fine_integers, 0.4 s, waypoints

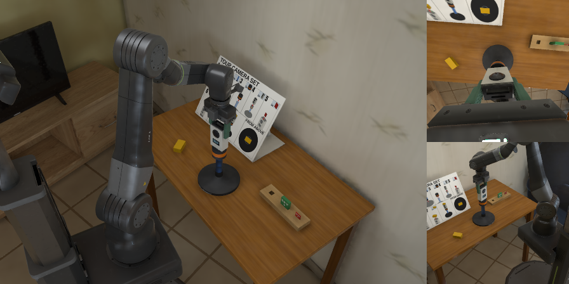R 476 199 261, 0 0 -100, 29 -96 0, 58. Base. Camera -45 -709 1165, 35 65 -68, 88 -48 0
47594,19881,26052,31069,4564,-52,5780,0,0,0

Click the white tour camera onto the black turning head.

47427,19879,25041,31082,4565,-54,4763,5,2,0
